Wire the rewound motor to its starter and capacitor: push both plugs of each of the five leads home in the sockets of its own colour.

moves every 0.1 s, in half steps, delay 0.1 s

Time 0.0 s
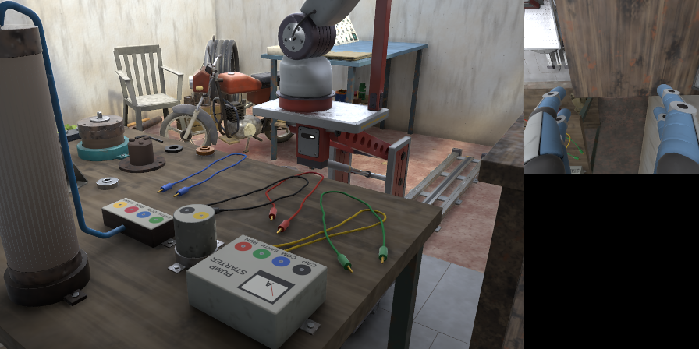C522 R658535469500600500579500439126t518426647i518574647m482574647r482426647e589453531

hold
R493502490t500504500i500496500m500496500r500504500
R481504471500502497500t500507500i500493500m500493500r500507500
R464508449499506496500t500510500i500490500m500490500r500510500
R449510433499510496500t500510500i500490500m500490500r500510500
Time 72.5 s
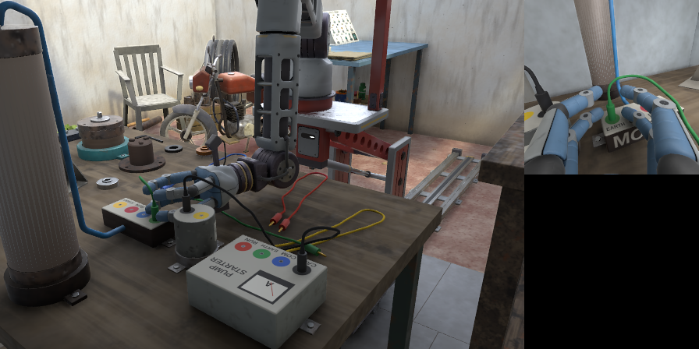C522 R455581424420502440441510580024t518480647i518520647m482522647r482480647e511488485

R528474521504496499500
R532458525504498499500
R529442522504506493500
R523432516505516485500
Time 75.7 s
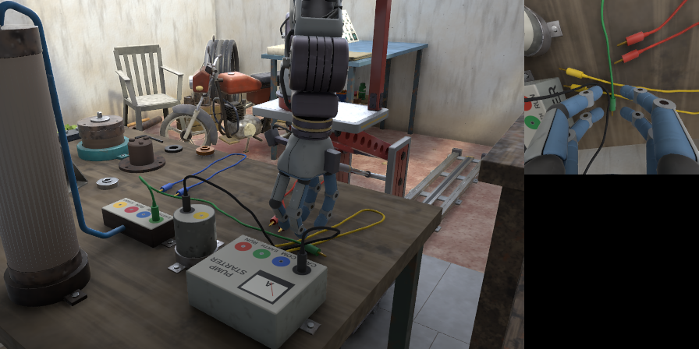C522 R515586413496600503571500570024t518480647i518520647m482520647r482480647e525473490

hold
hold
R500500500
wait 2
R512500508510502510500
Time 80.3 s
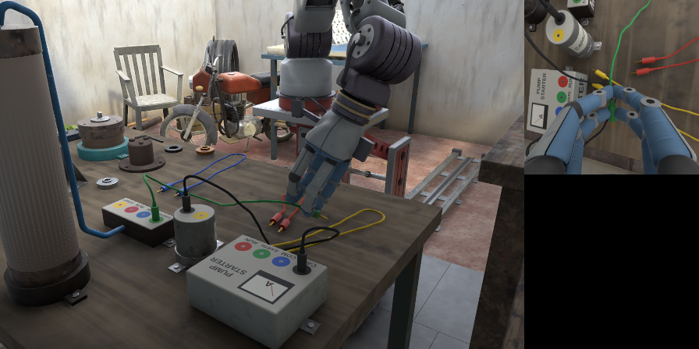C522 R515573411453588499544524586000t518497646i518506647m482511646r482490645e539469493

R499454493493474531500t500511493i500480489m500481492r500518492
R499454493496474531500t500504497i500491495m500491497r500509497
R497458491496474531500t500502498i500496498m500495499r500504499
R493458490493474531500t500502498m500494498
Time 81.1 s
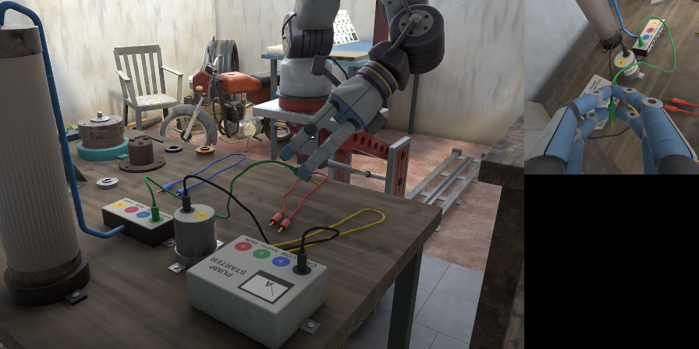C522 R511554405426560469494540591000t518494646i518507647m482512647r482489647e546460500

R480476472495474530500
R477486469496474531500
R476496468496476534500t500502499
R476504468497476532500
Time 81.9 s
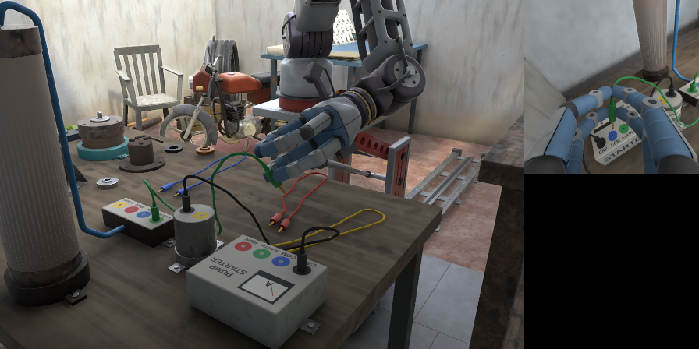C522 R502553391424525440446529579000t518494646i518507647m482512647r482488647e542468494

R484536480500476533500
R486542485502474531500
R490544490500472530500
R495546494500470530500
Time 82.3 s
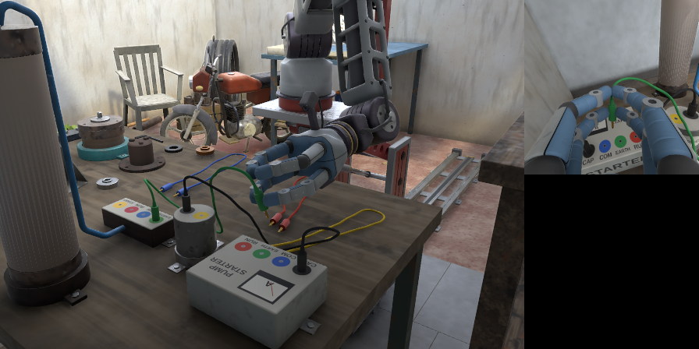C522 R499561388433510427428514568000t518494646i518507647m482512647r482488647e538477488

R497546497499470528500
R500538500499472523500
R500530503498476518500
R500514503498486510500
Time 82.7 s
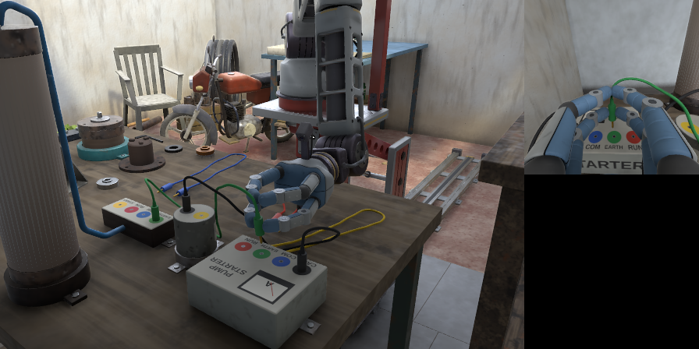C522 R499568387447499415415501553000t518494646i518507647m482512647r482488647e533484484

hold
Rt500509496i500488494m500486494r500514494
Rt500522488i500470481m500469482r500531482
R500500500t500532477i500457464m500456466r500544466
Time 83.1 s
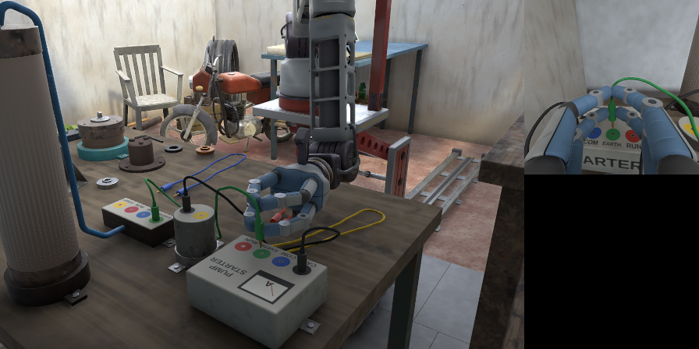C522 R499569387449498414414500551000t518495645i518506646m482511646r482489647e532485484

Rt500533477i500456462m500455465r500545465
Rt500526482i500462471m500461474r500538473
Rt500520488i500469480m500469482r500531482
R500502500t500513492i500478487m500478489r500523488
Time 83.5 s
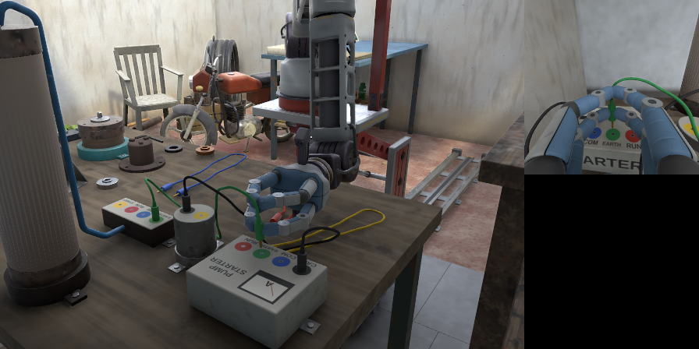C522 R499569387449498414414500551000t518497644i518506646m482510646r482490646e532485484

R501508504497500503500t500506496i500487493m500487494r500513494
R503514506496500504500t500499500i500497499m500496499r500504499
R503518503t500503498i500493497m500492497r500508496
R501514501t500505498i500492497r500509496
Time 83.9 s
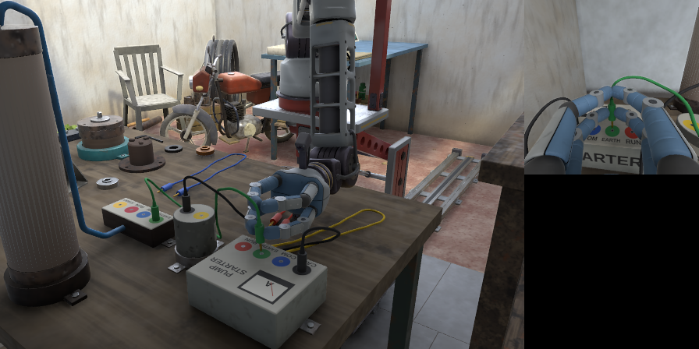C522 R500571388449496414414499551000t518494645i518507646m482511646r482489647e532488482

R501514501t500507498i500491497r500509496
R501514501i500490497
R501516501t500507498
R501522504t500507498i500489496
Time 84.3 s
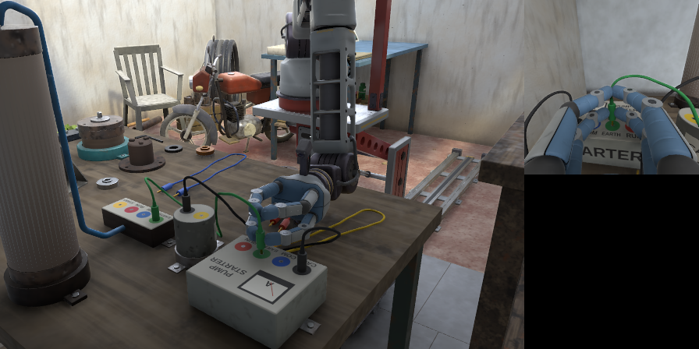C522 R500573388449495414414499551000t518495646i518507647m482511646r482489647e532490482

R501528504t500508498
R501530501
R500534500i500488495
R500534500
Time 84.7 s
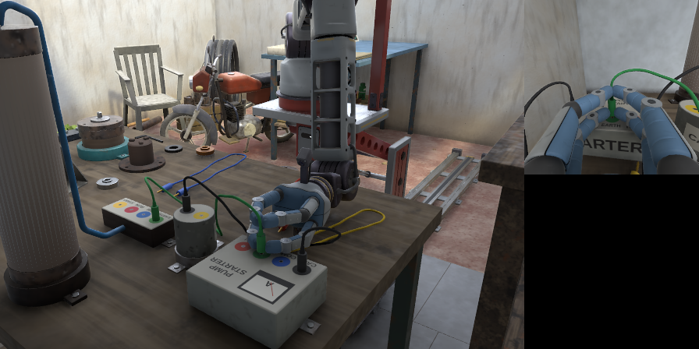C522 R500577389449494414414499551000t518496647i518507648m482511646r482490646e533494480

R499530501t500508497i500487495
hold
hold
R500514500501500499500i500487494
R500504500500500500500
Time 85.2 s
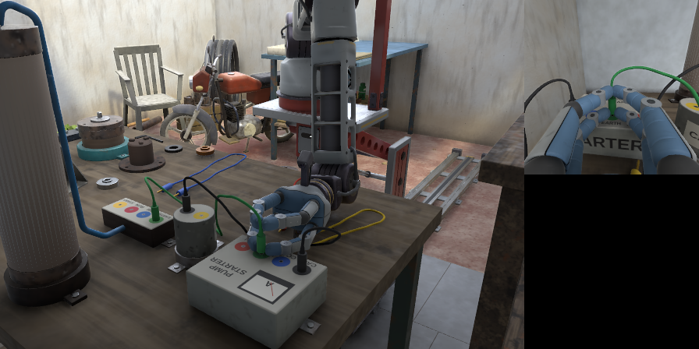C522 R500577389449494414414499551000t518496647i518507648m482511646r482490646e533494480

R500500500499500501500t500502498i500493496m500496498r500503499
R499500499t500492499i500504498m500503499r500496500
R499500499t500485499i500512498m500508500r500491500
Rt500486500m500509501r500490501
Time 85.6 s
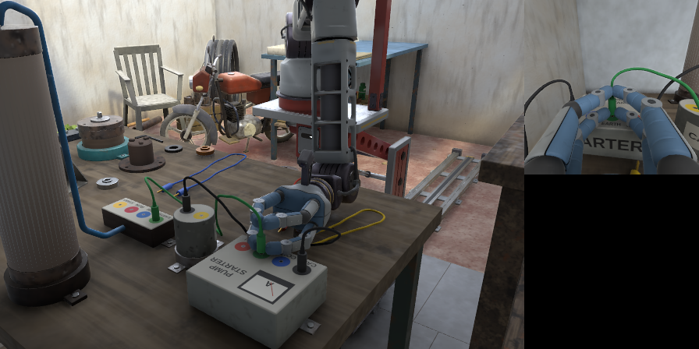C522 R500577389449494414414498551000t518494647i518508647m482512646r482490646e533494480

Ri500510500m500509501r500489501
R500500500m500507501r500492501
Rr500494501
hold
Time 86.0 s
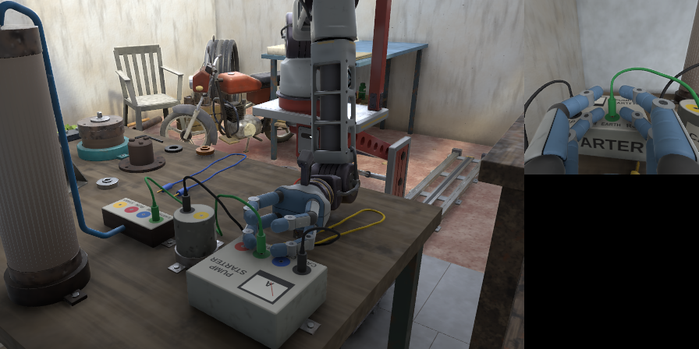C522 R500577389449494414414499551022t518481647i518519646m482520647r482480646e533494480

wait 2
Rr500499500
Rm500501500r500501500
Rm500499500
hold
R500498500r500501500
R497488497m500499500r500502500
R495478494t500502500i500499501m500498500
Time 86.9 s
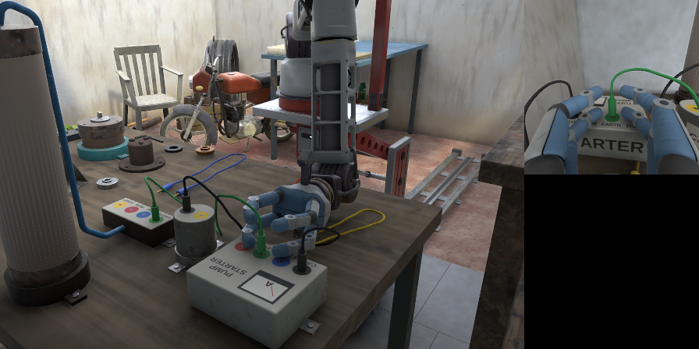C522 R500577389449494414414499551023t518480647i518520646m482521647r482478647e533494480

R495484494t500505500i500496501m500495500r500506500
Rt500505500i500495500m500495500r500506500
Rt500505500i500494500m500495500r500506500
Rt500505500i500494500m500495500r500506500
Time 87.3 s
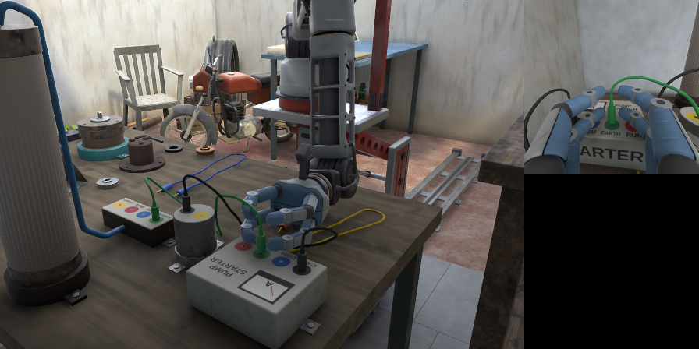C522 R499574388449494414414499551014t518486647i518516647m482516647r482484647e532492481

Rt500505500i500494500m500495500r500506500
Rt500505500i500494500m500495500r500506500
Rt500505500i500494500m500494500r500501500
Rt500505500i500494500m500499500r500500499
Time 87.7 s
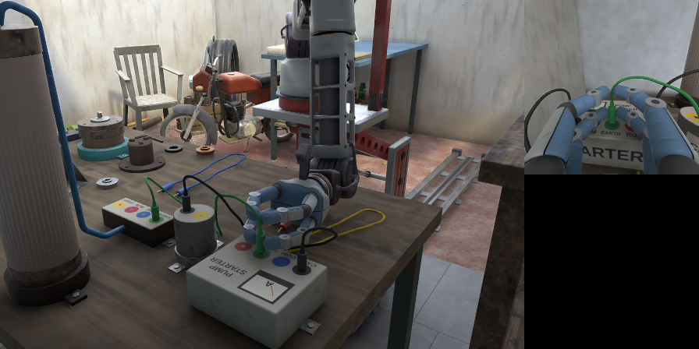C522 R500574388449494414414499551002t518492647i518509647m482513648r482487648e532492481

Rt500505500i500494499m500500499
Rt500506500i500493499
Rt500506499i500493499
Rt500514493i500479489m500479491r500520491
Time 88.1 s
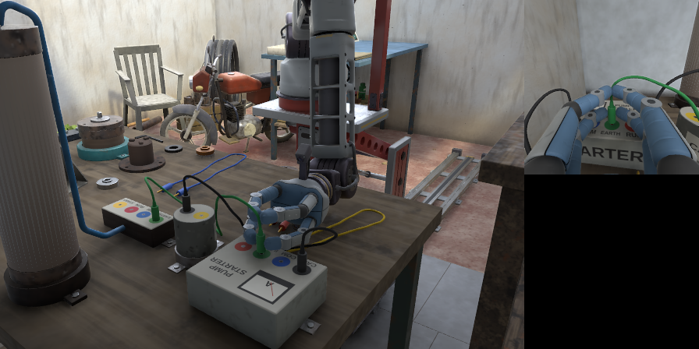C522 R500574388449494414414499551000t518495648i518507649m482514647r482486647e532492481

Rt500526483i500462474m500462478r500537478
Rt500534474i500452458m500452464r500547464
hold
R500502503r500546465
R500506503
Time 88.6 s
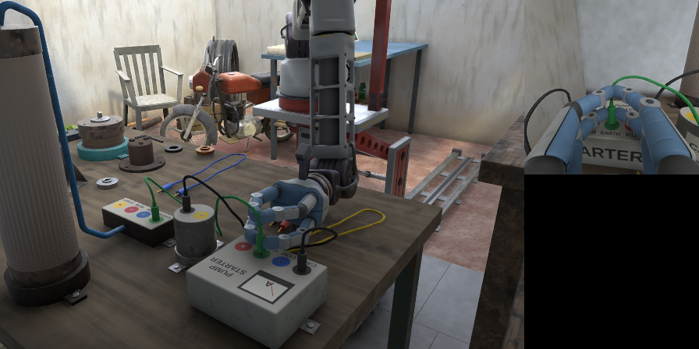C522 R499574388449494414414499551000t519498646i518506648m482510646r482489646e532492481

R501512501
R501518501
R503524503
R501530504
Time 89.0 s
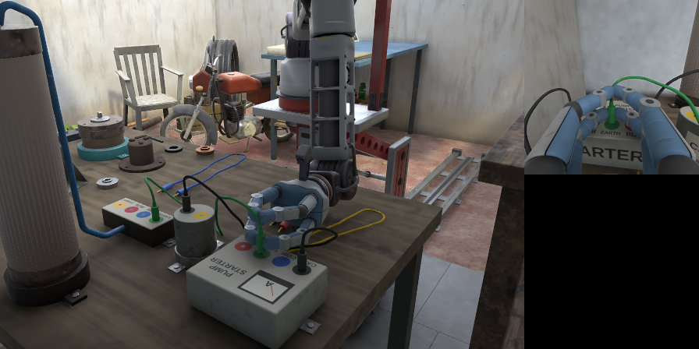C522 R499575388449492414414499551000t519498646i518506648m482510646r482489646e532493481

R501534504
R500534503
R501536501
R500536503
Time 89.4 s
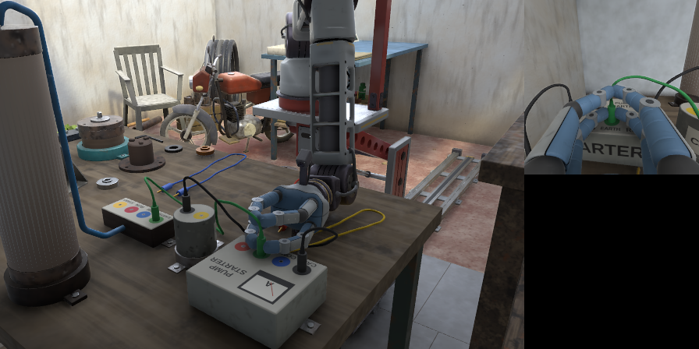C522 R500576388449491414414499551000t519498646i518506648m482510646r482489646e532495480

R500536503
hold
hold
R501522501
R500508500
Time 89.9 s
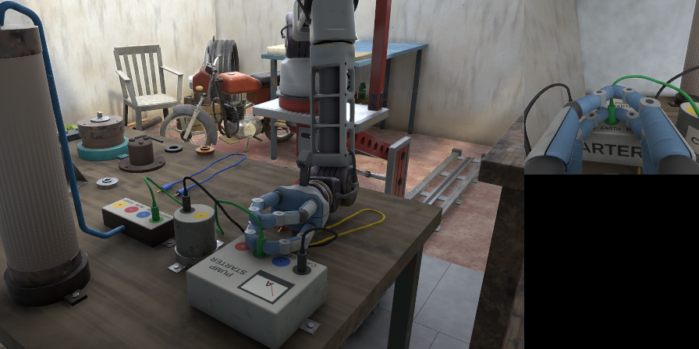C522 R500576388449491414414499551000t519498646i518506648m482511646r482489646e532495480

R500502500
R500498500
R500498500
hold
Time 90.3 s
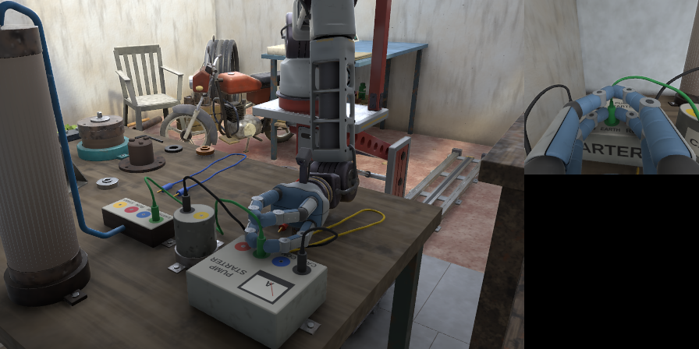C522 R500576388449493414414499551000t518498646i518506648m482510646r482489646e532493481

hold
R500504500
R500508500t500531477i500453460m500455466r500545466
Rt500521485i500464472m500465477r500535477
R500508500t500500496i500490491m500488493r500512493
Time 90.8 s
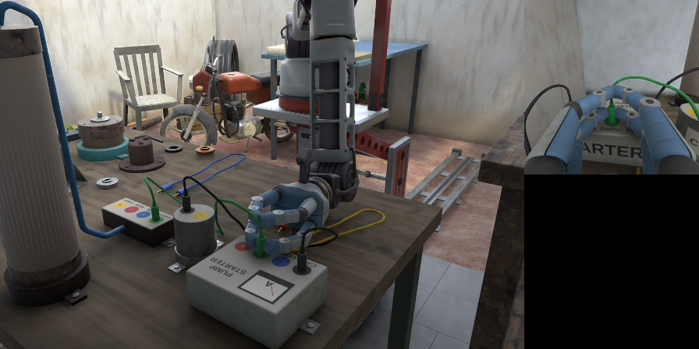C522 R500576388449493414414499551000t518498646i518506648m482510646r482489646e532494480

Rt500484500i500511498m500507500r500494500
Rt500482501i500514499m500510500r500491500
Rt500484502i500514502m500511501r500490501
Rt500494501m500509501r500493501
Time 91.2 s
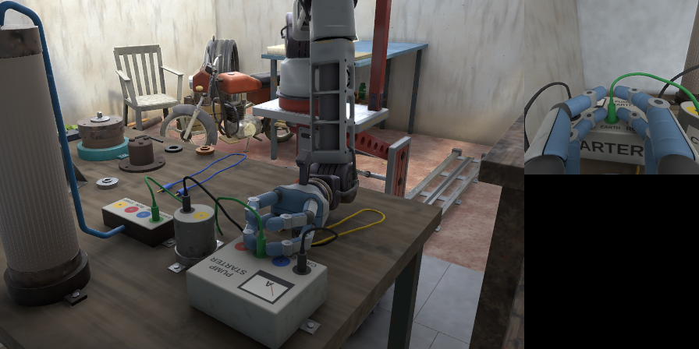C522 R500577388449494414414499551016t518483646i518515645m482516646r482483646e532494480

Rm500506501r500498501
Ri500501500
R500498500r500501500
hold
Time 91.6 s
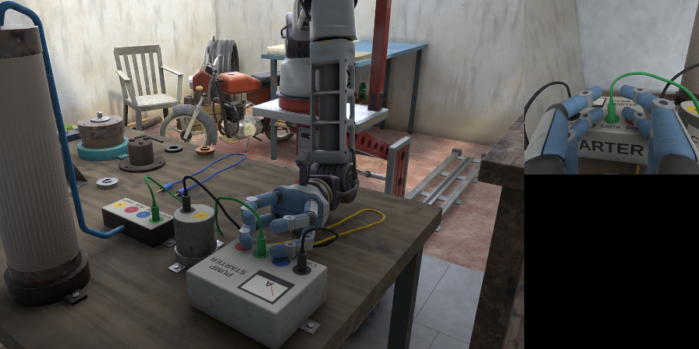C522 R500577388449494414414499551024t518480646i518520647m482523647r482479647e532494480

R500498500m500499500
R501498501m500497500
R505496509501498501500
R511490517504498502500m500497500
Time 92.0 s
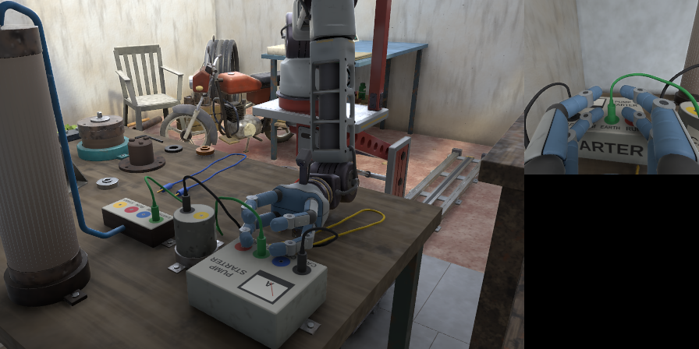C522 R500576389449494414414498551024t518480646i518520647m482522647r482480647e532493481

R516478529506498500500
R520468533504498499500
R517458530500506492500
R513452523495516486500
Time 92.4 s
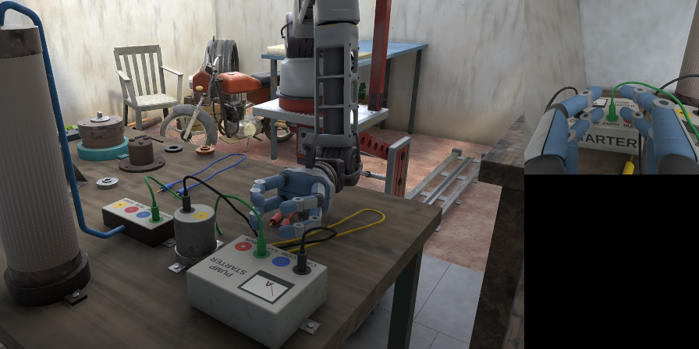C522 R504570395449497414414499551024t518480646i518520647m482520647r482480647e535484484

R512446519489524480500
R509446516488528476500
R504446516485528473500
R498446518484528474500
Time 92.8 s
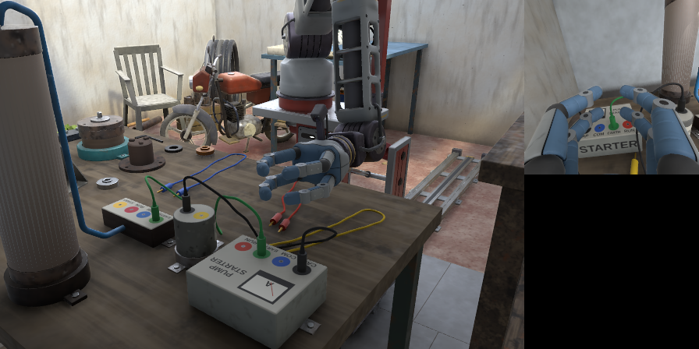C522 R505559399434500424426517565024t518480646i518520647m482520647r482480647e542475489

R492454527485528473500
R486458535487530474500
R479466539488530473500
R474472540490530474500
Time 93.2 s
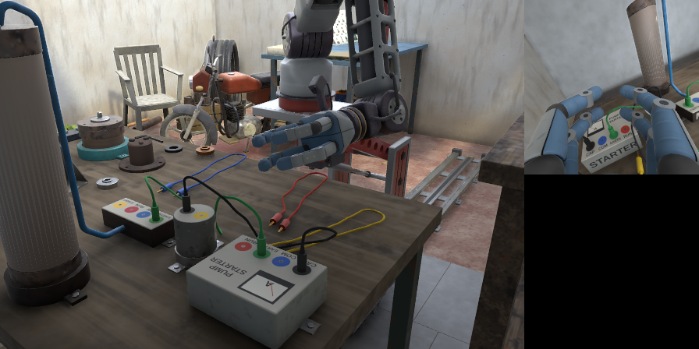C522 R502550406421506439445536575024t518480646i518520647m482520647r482480647e545467495

R470478544490530474500
R469484546490530474500
R469486546490530471500
R469488546490530471500
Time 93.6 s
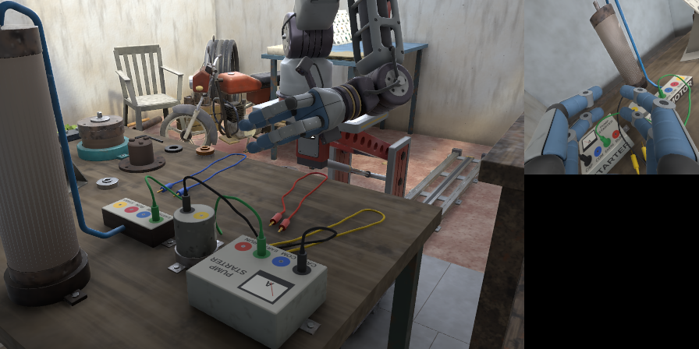C522 R496547414413516454466549580024t518480646i518520647m482520647r482480647e544462498

R467490547490530474500
R466494545490530474500
R466494545490530474500
R466494545488530473500
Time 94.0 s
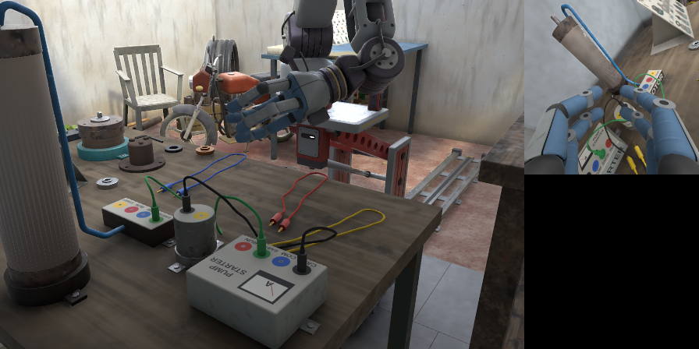C522 R490546425409530471494560580024t518480646i518520647m482520647r482480647e541455503

R466496545487530474500
R466498545487530474500
R466500545490530474500
R466500545490530474500
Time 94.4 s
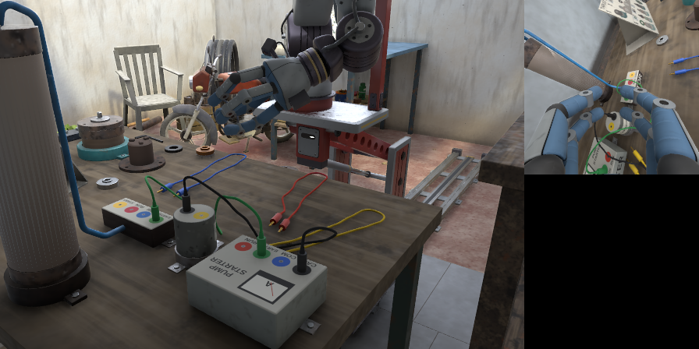C522 R482546436412547488526565571024t518480646i518520647m482520647r482480647e535449510

R464500547487530474500
R464502547487530474500
R466506545488530473500
R466510545490530474500
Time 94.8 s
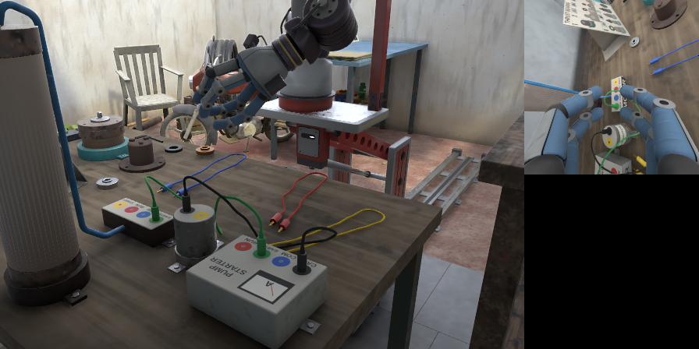C522 R475547446422562501551564557024t518480646i518520647m482520647r482480647e529444515

R466512545488530476500
R467514544488530476500
R466518543488530476500
R467522541490530474500
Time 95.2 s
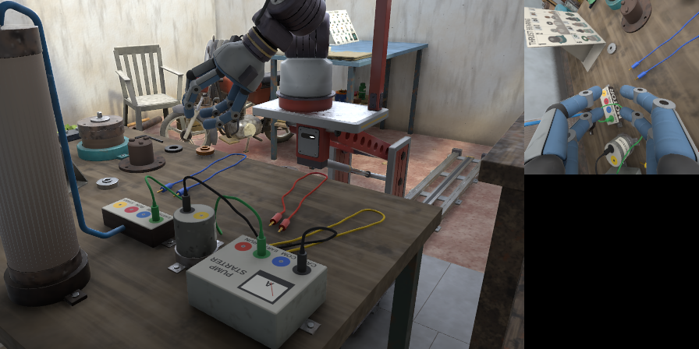C522 R470549455433574509570559540024t518480646i518520647m482520647r482480647e524441519

R469526540490530474500
R472530540488530476500
R473536536488532476500
R476540533490532474500
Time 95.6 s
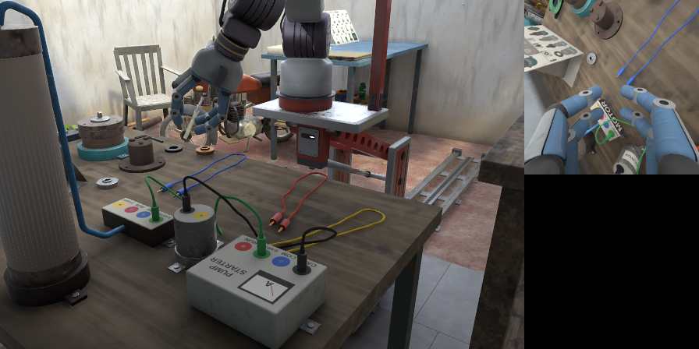C522 R464557464452586516588546515024t518480646i518520647m482520647r482480647e515440522

R478544529490530474500
R481546526488530476500
R484550521488530476500
R487554518488532476500
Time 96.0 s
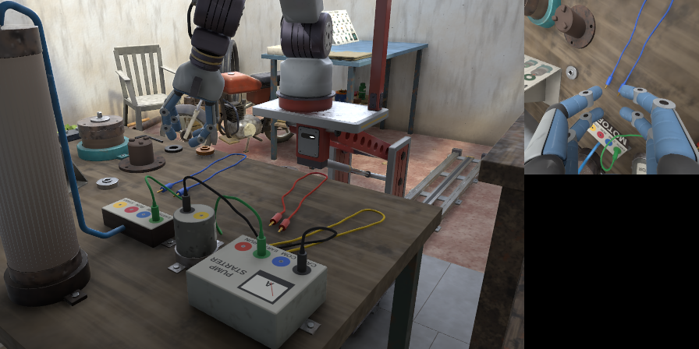C522 R461565469469594517595532495024t518480646i518520647m482520647r482480647e508442522

R488554514487532477500
R491554511487532477500
R494556508485532478500
R496556507487530480500
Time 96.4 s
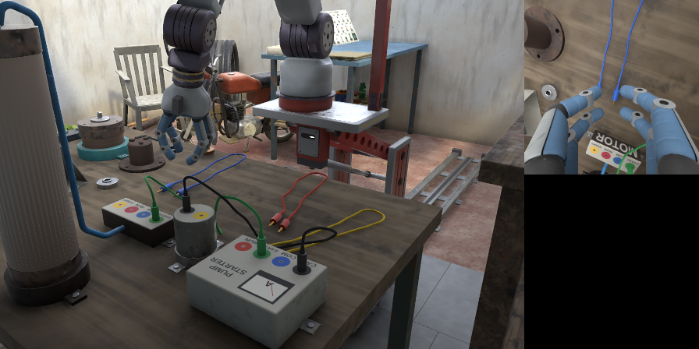C522 R459578472491599512594512468024t518480646i518520647m482520647r482480647e497447520

R498548504486528483500
R500538503489524485500
R500520500493514493500
R500508500497504497500
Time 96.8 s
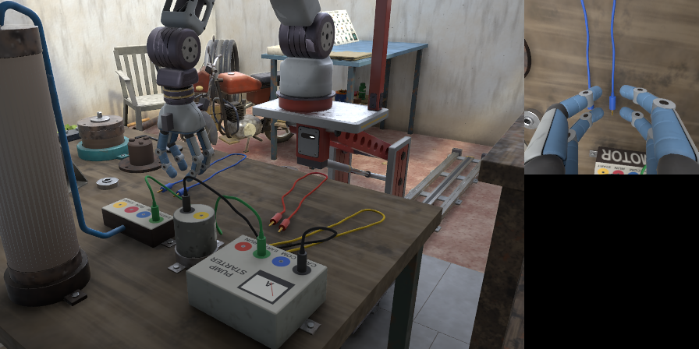C522 R459586472502600505588501452024t518480646i518520647m482520647r482480647e492450519

hold
hold
hold
R501518501500502500500
R503536503501504499500t500501500i500498500m500498500r500502500
